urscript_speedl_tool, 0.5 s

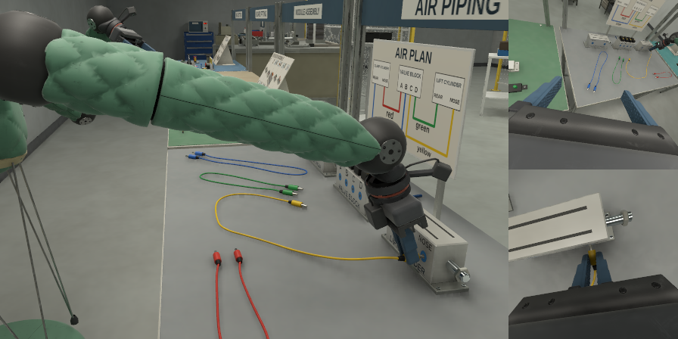R 262 380 671, 36 93 6, 17 0 -99, 12. L -352 115 1518, 79 53 -29, -26 -13 -96, 110. Camera 434, 0 32 95, 100 0 0

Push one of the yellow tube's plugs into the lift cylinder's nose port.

speedl(in_tool([0.017, 0.001, 0.005, 0.00, 0.00, 0.00]), a=5) # right
rq_move(255) # right
speedl(in_tool([0.000, 0.000, -0.001, 0.00, 0.00, 0.00]), a=5) # left
rq_move(0) # left
